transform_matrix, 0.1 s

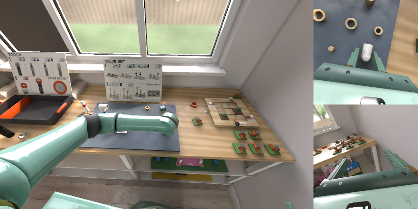R 237 -531 30, 98 -20 -7, -20 -98 -3, 110. L 501 30 39, 47 7 -88, 14 -99 0, 38. Camera 146 14 593, 69 12 -71, 18 -98 0
right matrix: 0.062 -0.204 0.977 0.237 -0.048 -0.978 -0.201 -0.531 0.997 -0.035 -0.070 0.030; gripper: 0.110
left matrix: 0.873 0.140 0.467 0.501 0.122 -0.990 0.070 0.030 0.472 -0.004 -0.882 0.039; gripper: 0.038

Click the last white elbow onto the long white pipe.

left matrix: 0.873 0.143 0.466 0.500 0.125 -0.990 0.071 0.030 0.472 -0.004 -0.882 0.039; gripper: 0.014
